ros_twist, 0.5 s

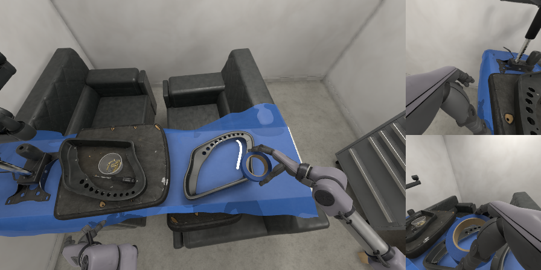R 420 -238 1096, 4 77 -64, 99 6 13, 96, tips 16 -15 122, 26 109 121, 5 109 122, -17 115 116, -42 110 98. L 294 401 994, 60 17 -78, 36 -93 8, 96, tips 15 12 123, 26 -105 124, 5 -106 125, -16 -106 122, -40 -102 103. Base. Head -8 59. Camera 226 -10 1701, 50 -7 -86, -14 -99 0

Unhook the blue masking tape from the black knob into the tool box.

right_twist: {linear: {x: 0.000, y: 0.000, z: 0.000}, angular: {x: 0.00, y: 0.00, z: 0.00}}
right_gripper: {position: 0.094}
right_thumb: {thumb_x: 0.000, thumb_y: 0.000, thumb_z: 0.000}
right_index: {index_x: 0.000, index_y: 0.000, index_z: 0.000}
right_middle: {middle_x: 0.000, middle_y: 0.000, middle_z: 0.000}
right_ring: {ring_x: 0.000, ring_y: 0.000, ring_z: 0.000}
right_little: {little_x: 0.000, little_y: 0.000, little_z: 0.000}
left_twist: {linear: {x: 0.000, y: 0.000, z: 0.000}, angular: {x: 0.00, y: 0.00, z: 0.00}}
left_gripper: {position: 0.096}
left_thumb: {thumb_x: 0.000, thumb_y: 0.000, thumb_z: 0.000}
left_index: {index_x: 0.000, index_y: 0.000, index_z: 0.000}
left_middle: {middle_x: 0.000, middle_y: 0.000, middle_z: 0.000}
left_ring: {ring_x: 0.000, ring_y: 0.000, ring_z: 0.000}
left_little: {little_x: 0.000, little_y: 0.000, little_z: 0.000}
cmd_vel: {linear: {x: -0.097, y: -0.003}, angular: {z: -0.322}}
head: {pan: 0.00, tilt: 0.00}
